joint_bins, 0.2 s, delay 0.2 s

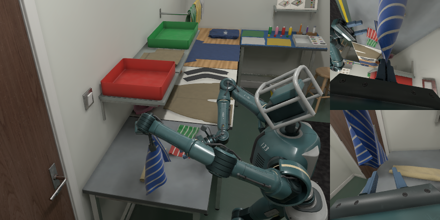R joints 111 33 -124 133 1 -62 -65, 477 -19 161, 84 47 -25, 49 -87 -1, 40. L joints 128 24 -124 53 -14 74 119, 594 101 353, 14 -72 -68, 98 18 1, 2. Torso joints 295. Base. Camera 261 1128 1095, 22 -83 -51, -97 -24 -3

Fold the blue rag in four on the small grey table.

127 107 139 117 155 104 129 93 128 128 128 128 128 128 128 0 128 128 128 128
